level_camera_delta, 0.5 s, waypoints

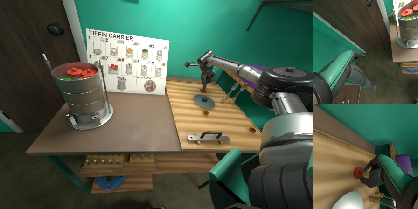R 373 349 632, 31 93 -21, 50 3 87, 10, tips 15 29 125, 15 64 125, 6 43 74, -9 40 66, -21 39 60. L -399 149 60, 0 100 0, 56 0 -83, 96, tips 15 12 123, 21 -106 124, 4 -106 125, -13 -107 122, -28 -104 102. Base. Head -35 29. Camera 395, 10 65 75, 99 -14 0

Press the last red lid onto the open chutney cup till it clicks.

R501491498510443536499t500499500i500501500m500500500r500500500l500500500 L500500500 E501500
